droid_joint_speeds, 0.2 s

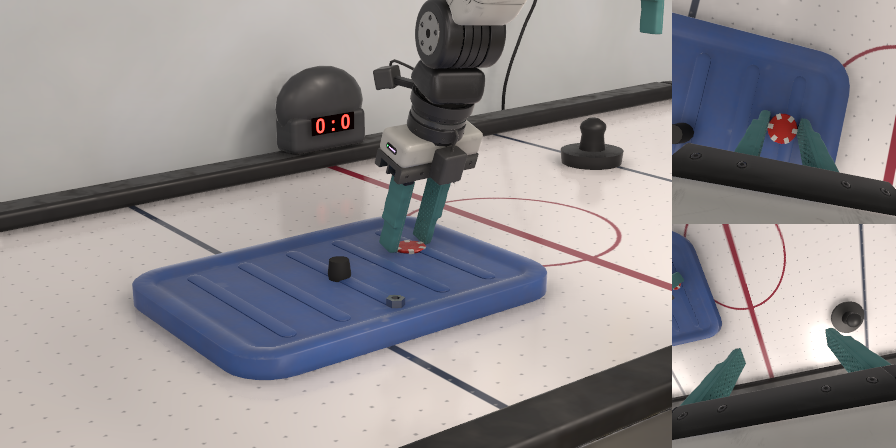R joints -5 34 -5 87 -8 60 5, 653 -165 279, 0 0 -100, 0 -100 0, 110. L joints -6 66 -6 71 -11 24 12, 814 111 36, 34 0 -94, 0 -100 0, 39. Camera -170 882 454, 79 -54 -31, -57 -82 -2

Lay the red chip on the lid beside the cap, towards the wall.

[0.00, 0.00, 0.00, 0.00, 0.00, 0.00, 0.00, 0.00, 0.01, -0.03, 0.01, 0.00, 0.00, 0.03, -0.01, 0.68]
